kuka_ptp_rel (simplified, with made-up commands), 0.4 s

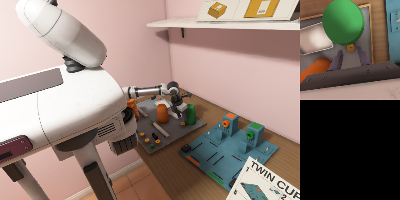R joints -86 92 89 119 -85 -80 142, 668 188 875, 21 1 -98, 6 -100 0, 42. Torso joints 600. Base. Camera 141 -529 1508, 37 80 -48, 86 -48 -15

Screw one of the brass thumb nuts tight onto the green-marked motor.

PTP_REL {A1 0.27, A2 -2.73, A3 3.72, A4 -0.15, A5 4.28, A6 1.87, A7 -0.42}
